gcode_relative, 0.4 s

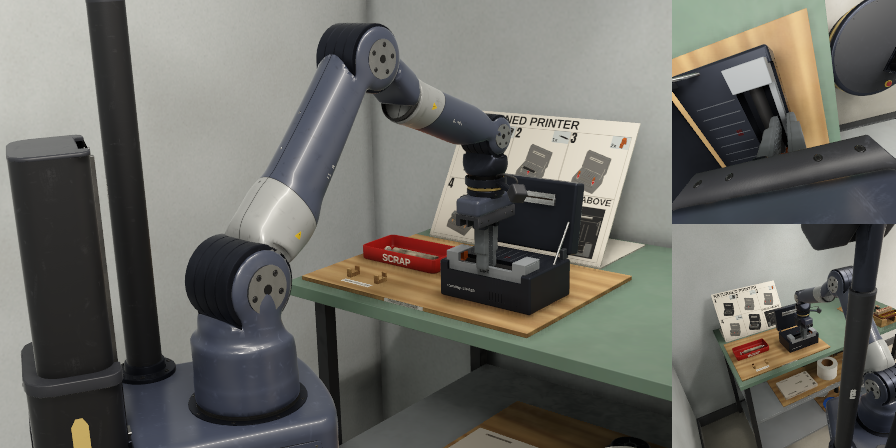R 549 243 90, 0 0 -100, -88 -47 0, 11. Base. Camera -187 -1214 608, 29 92 -26, 95 -32 -5

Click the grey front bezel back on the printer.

G91 G1 X-0.6 Y0.1 Z6.5
